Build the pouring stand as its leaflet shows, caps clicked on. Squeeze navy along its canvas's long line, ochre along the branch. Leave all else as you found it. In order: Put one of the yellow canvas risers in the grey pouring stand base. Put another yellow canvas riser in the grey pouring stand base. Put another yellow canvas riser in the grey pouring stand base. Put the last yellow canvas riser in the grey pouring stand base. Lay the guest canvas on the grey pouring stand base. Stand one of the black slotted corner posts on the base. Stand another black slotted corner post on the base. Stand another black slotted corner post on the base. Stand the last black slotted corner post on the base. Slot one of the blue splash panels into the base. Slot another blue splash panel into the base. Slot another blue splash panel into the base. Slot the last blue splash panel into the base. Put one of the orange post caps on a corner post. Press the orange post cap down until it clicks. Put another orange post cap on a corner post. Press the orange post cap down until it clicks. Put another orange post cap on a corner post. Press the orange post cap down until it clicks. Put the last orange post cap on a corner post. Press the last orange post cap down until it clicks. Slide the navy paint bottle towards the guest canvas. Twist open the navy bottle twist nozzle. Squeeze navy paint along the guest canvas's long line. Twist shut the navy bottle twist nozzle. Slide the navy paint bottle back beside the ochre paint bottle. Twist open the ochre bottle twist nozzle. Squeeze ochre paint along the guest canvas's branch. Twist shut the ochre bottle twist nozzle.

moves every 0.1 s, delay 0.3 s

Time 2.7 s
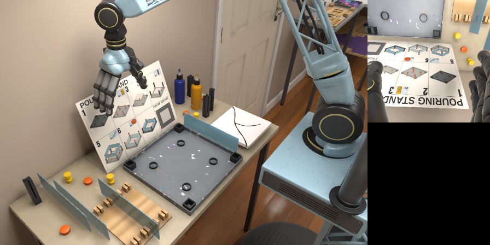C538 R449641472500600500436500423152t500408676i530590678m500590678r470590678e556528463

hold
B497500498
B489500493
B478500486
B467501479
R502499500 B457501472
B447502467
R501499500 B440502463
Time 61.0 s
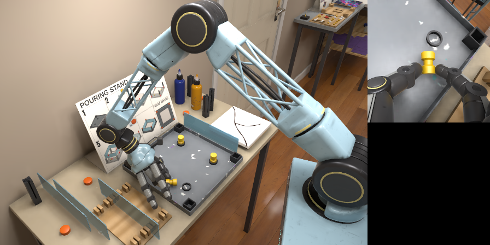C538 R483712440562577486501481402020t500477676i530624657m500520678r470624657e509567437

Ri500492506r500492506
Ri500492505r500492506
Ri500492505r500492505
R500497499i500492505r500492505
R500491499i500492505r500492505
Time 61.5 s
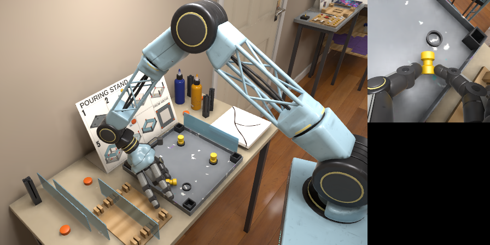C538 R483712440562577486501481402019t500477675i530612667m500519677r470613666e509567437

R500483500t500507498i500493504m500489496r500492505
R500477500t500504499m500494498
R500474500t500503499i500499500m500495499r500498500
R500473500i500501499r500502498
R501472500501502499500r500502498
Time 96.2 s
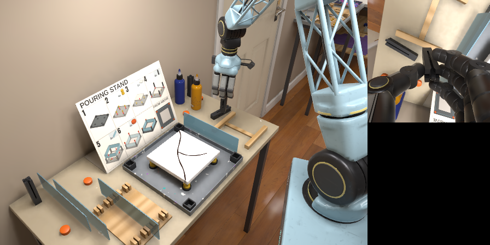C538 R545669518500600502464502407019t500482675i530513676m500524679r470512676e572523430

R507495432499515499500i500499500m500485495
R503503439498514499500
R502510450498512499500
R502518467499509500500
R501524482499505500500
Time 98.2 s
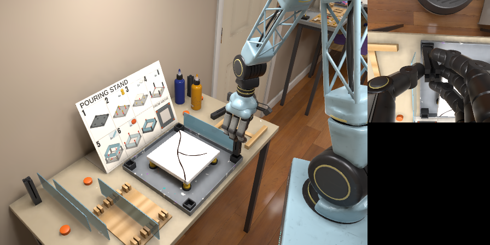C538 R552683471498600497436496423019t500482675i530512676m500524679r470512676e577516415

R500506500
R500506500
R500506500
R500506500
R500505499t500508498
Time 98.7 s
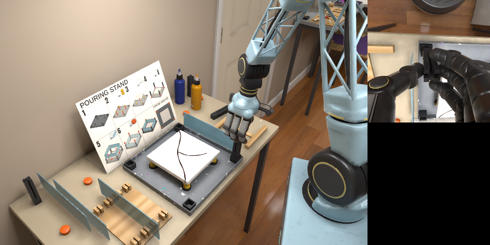C538 R552686472494600492437490423019t500481676i530512676m500523679r470512676e577518421

R500505500
R500506500m500486495
R500506500t500507497i500501500m500487495r500501500
R500506500t500506498m500488496
R500505500m500489496
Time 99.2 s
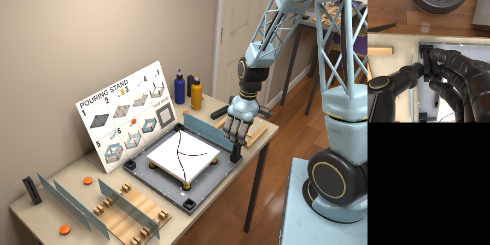C538 R552689472494600493437490423019t500481676i530512676m500523679r470512676e576519423

R500505500m500487495
R500505500e495503504
Rt500507498m500486495
R500500500
R500499500t500508497i500499500r500499500
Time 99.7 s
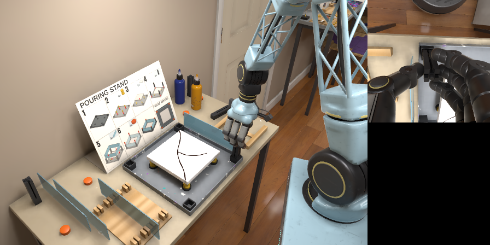C538 R552692472494600493437490423019t500481676i530512676m500523679r470513676e575520426

hold
hold
hold
hold
Rt500506498m500488496
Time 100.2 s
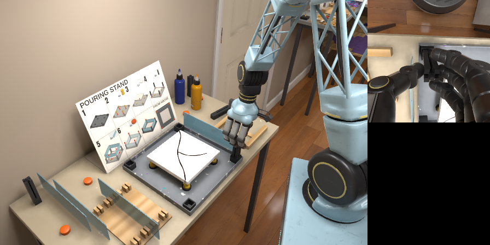C538 R552692472494600493437490423019t500481676i530512676m500523678r470512676e574520425

Rt500502499m500495499
Rt500499500m500501500
Ri500501500r500501500
Rt500499500i500502500m500501500r500502500
Rt500499500
Rt500497500i500504500m500502500r500504500
Rt500492500i500509501m500506499r500509501
Rt500490500i500513501m500509499r500513501
Rt500490500i500513502r500513502
Ri500509501m500504500r500509501
Ri500505501m500500501
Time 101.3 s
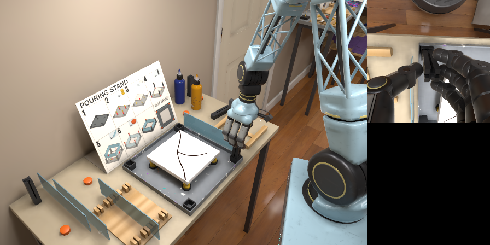C538 R552692472494600493437490423027t500477676i530516676m500527679r470517676e574520425

Rm500498500
Rm500497500r500501500
Ri500501500r500501500
hold
hold
R500496500
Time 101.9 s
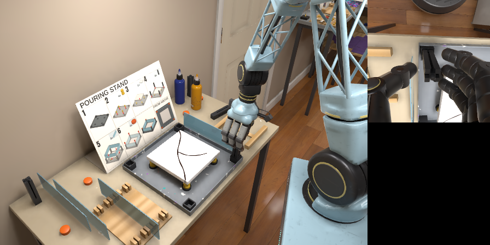C538 R552692472494600493437490423041t500467676i530530678m500531678r470530678e574520426

R500490500
R501482499
R501478500
R500480500
R499486501499500500500
R499493500
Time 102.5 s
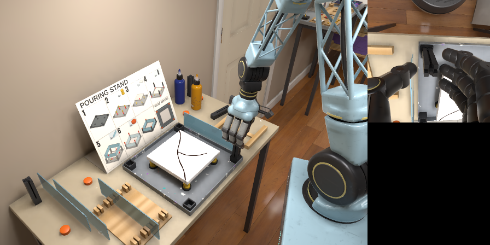C538 R553687472494600493437490423041t500467676i530530678m500531678r470530678e576519422

R500498500
hold
hold
Ri500501500r500501500
Rt500491503i500513503m500508502r500513503
Rt500472506i500545503m500527505r500540504
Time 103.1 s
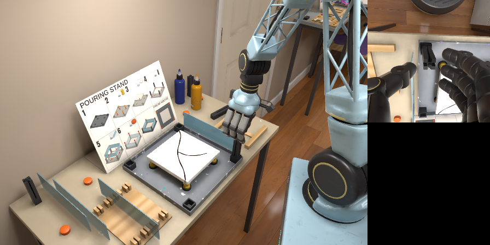C538 R552682472494599492437490423041t500467676i530530678m500531678r470530678e578517417

Rt500454503i500565495m500547502r500571492
Rt500450497i500568482m500547497r500574479
Rt500466495i500545481m500533495r500553476
Ri500523487m500516496r500523486
Rt500490496i500513491r500510492
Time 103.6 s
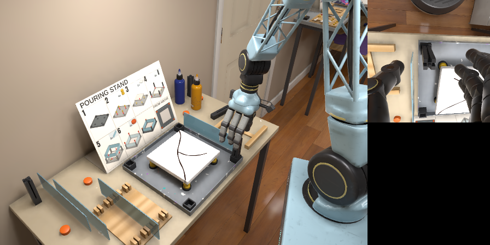C538 R552682472494599492437490423124t500427681i530594676m500574682r470598674e578517417

Rt500495498i500509493
R500498500t500498499i500507494m500499500
R500492500t500504500m500495500
R500485502500502499500t500508500m500492500
R499485507500510495500t500510499m500491499
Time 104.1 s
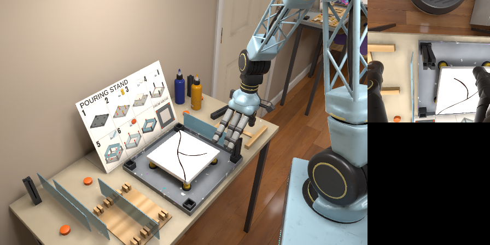C538 R552682472494599492437490423152t500408676i530622659m500590678r470624658e578517417

R498489512500519491500t500510499m500490499
R497494517500524488500t500509500m500490500
R498497518500527486500t500508500m500490500
R498500518500528485500t500506500m500490500
R497501520501530485500t500506500m500489500
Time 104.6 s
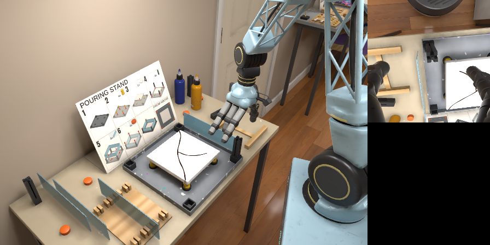C538 R552676475500600492424495435132t500421676i530624657m500576678r470625657e578516413

R497501521501531484500t500507499m500489500
R497500522500532484500t500508499m500489500
R497501522500532483500t500508500m500489500
R497501523500532483500t500508500m500488500
R497501522500532484500t500509500m500488500
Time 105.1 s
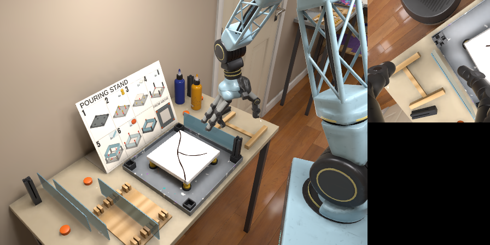C538 R551675486523596486403522488103t500432676i530624657m500558678r470625657e560523422

R497502522500532484500t500509500m500488500
R499502523500532484500t500509500m500489500
R499503523500532484500t500509500m500489500
R499503523500532484500t500509500m500489500
R499503522500532484500t500510500m500488500
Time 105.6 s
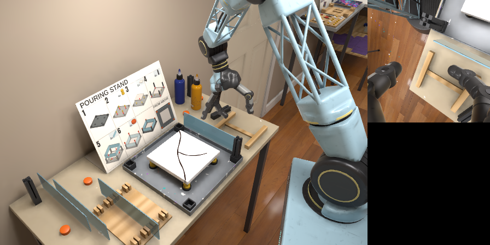C538 R550676497537587468422548540074t500443676i530624657m500541678r470625657e541538435

R499503522500532484500t500511500m500495500
R500504522500532485500t500512500m500495500
R500505523500532485500t500512500
R501505523500532484500t500512500
R500505522500532484500t500501500m500498500
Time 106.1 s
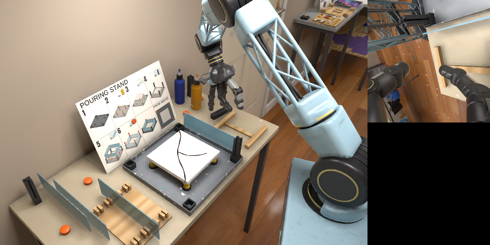C538 R550677509536577447472563573047t500458676i530624657m500528678r470625657e530556450

R501505521500532485500t500504499i500498502m500493498r500499501e499537530
R501506522500533485500t500503500i500501500m500501500r500500499
R501507522500533485500t500505500m500502500
R501507522500533485500t500505500r500501499
R502506521500532485500t500503499i500499501m500496499r500502498
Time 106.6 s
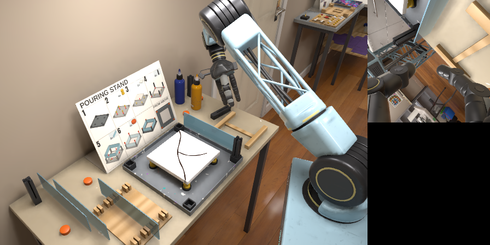C538 R549679519524569432527562573033t500466676i530624657m500523677r470624657e528572463

R502507520501532485500t500501500i500499500m500501500r500504496e520516523
R502508520501533485500t500501500r500505496e527508523
R502507521501533485500m500502501e531502521
R501507521501533485500r500504496e532498518
R500507521501533485500i500501500r500501499e526498513
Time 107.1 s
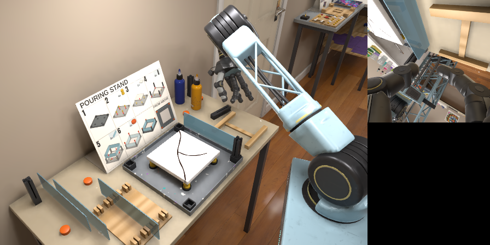C538 R549683530499566425582544538031t500471676i530624657m500525677r470621660e536586478

R501507520501533485500i500500501
R500507520501533485500i500500501
R500508520501533485500
R500507519502533485500
R500507519502533485500
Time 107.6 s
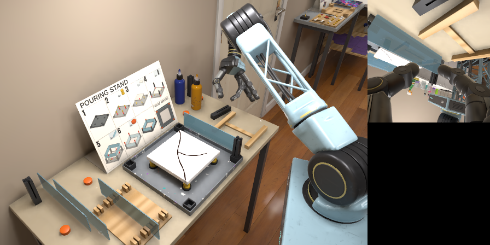C538 R549687541477570433597517485031t500472676i530625657m500526678r470625657e546588484

R499508519501532485500
R500512518501530485500e490503497
R500516515501524488500i500502498e488505496
R499518507501513493500
R500516502501505498500
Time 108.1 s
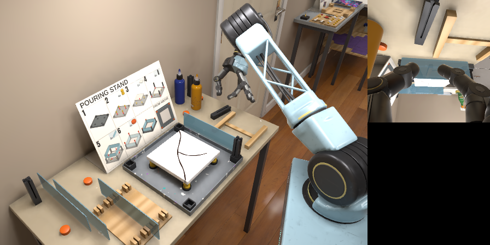C538 R548691552464579451575493434031t500472676i530623658m500526678r470625657e545588484

hold
R500503499
hold
hold
R499509499
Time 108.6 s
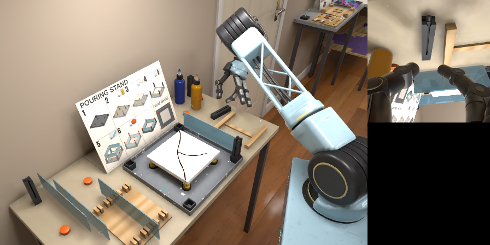C538 R548698554463582456566489425031t500472676i530623659m500526678r470625657e543590484

R498519497
R496526496500500499500
R496524496
R497520497
R499517499
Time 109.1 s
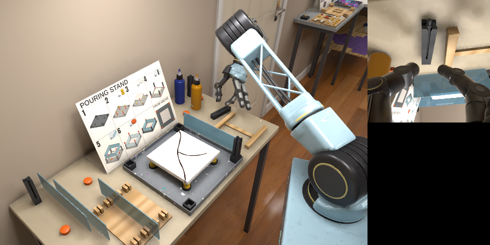C538 R547704553464582456566489426031t500472676i530623659m500526678r470625657e542593485

R500514500
R500511500e497509502
R500509499
R500507500
R500504500
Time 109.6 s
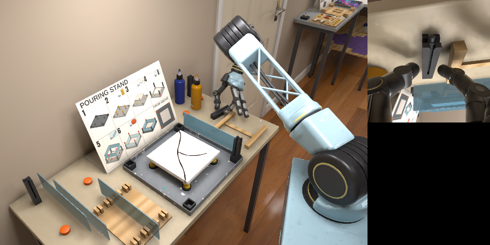C538 R547713552464582456566489425031t500472676i530623659m500526678r470625657e541598486

hold
Rt500501500i500502498m500498500
Rt500504500m500495500
Rt500508501m500495500
Rt500504500m500495500
Rt500505500m500495500
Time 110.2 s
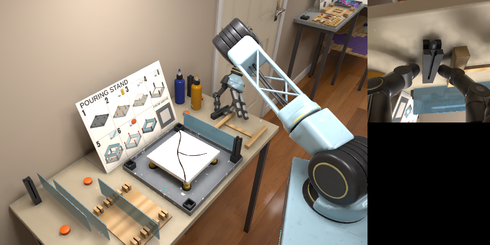C538 R546714552464582456566490426030t500472675i530623659m500525678r470625657e540599486

R501501499t500502499m500496499
Rt500506498i500499500m500491496r500496504
Rt500510497i500496504m500485494r500493506
Rt500511496i500493506m500485494r500493506
Rt500512496i500493505r500492506
Rt500511496i500493505m500485494r500492506
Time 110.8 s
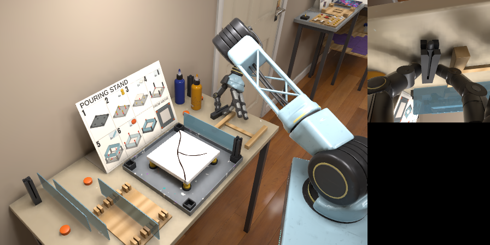C538 R546714552464582456566490425020t500476676i530620662m500519678r470623659e541599486

Ri500493505r500492506
Ri500493505r500492505
R500499500r500492505
R500493500i500499501r500493504
R500486499t500509497m500487495r500493504
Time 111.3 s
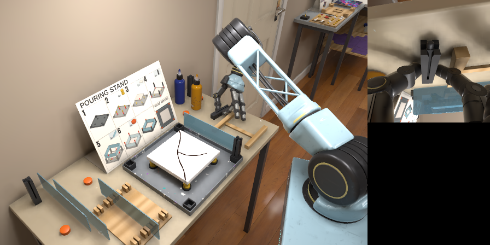C538 R547714552464582456566490425019t500477675i530610668m500519678r470612667e540599486

R500478499t500506498m500492497r500494503
R500475500t500505499i500502498m500494498
R500473501i500503498
R500472500i500504497m500493498
R500467499e499484492
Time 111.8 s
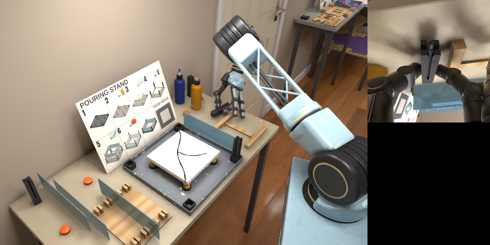C538 R547708552464582456566489425019t500477676i530606671m500520678r470600674e541594485

R500459500t500506498m500491497r500499500
R499447500t500507497i500503498m500489496r500498501
R499436500500499500500t500508497m500488496r500497501
R499430500t500509497i500503498m500486495e506468485
R499431498499498501500t500510497m500484495r500498501e507471486
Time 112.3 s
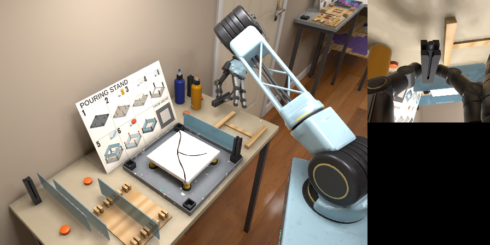C538 R547694552464583457566489425020t500477676i530605672m500520678r470599675e541587481

R498439492499495507500m500484494e513470488
R496451483499491514500e526465490
R494470474499487521500t500510496r500499500e537466494
R492486469499484525500e538474498
R490496467499483527500
